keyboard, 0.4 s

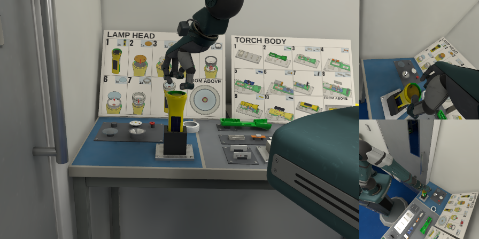R -1 199 761, -7 100 -4, -55 0 84, 28, tips 16 17 107, 16 76 108, 6 44 74. Camera 372, 1 34 94, 100 -4 0

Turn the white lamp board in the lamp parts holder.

> a36 r14 w51 i4 q7 l4 x3 index 1 -1 0 middle 0 0 1
